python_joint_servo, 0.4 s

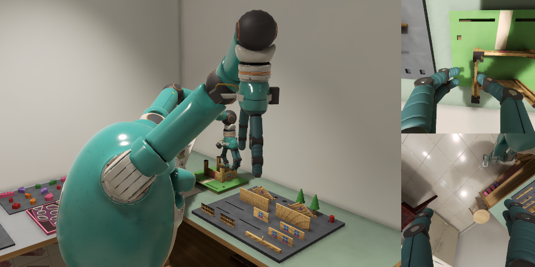R joints 143 16 84 86 49 115 3, 306 -436 525, 0 0 -100, 0 100 0, 126, tips 0 -75 146, 12 74 147, -12 74 147. L joints 83 104 -104 80 -61 60 110, 359 628 93, 5 -6 -100, -61 79 -8, 30, tips 0 24 146, 12 -23 146, -12 -23 146. Torso joints 473. Base. Camera 200 -1184 789, 1 96 -28, 100 -1 0
right.servo_j([2.494, 0.279, 1.463, 1.498, 0.849, 2.008, 0.059])
right.gripper.move(0.126)
right.move_thumb(0.000, -0.075, 0.146)
right.move_index(0.012, 0.074, 0.147)
right.move_middle(-0.012, 0.074, 0.147)
left.servo_j([1.449, 1.823, -1.819, 1.397, -1.063, 1.048, 1.926])
left.gripper.move(0.030)
left.move_thumb(0.000, 0.024, 0.146)
left.move_index(0.012, -0.023, 0.146)
left.move_middle(-0.012, -0.023, 0.146)
torso.move(0.473)
base.move(0.000, 0.000, 0.000)

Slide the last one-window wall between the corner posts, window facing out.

left.servo_j([1.550, 1.738, -1.742, 1.545, -1.200, 1.148, 1.860])
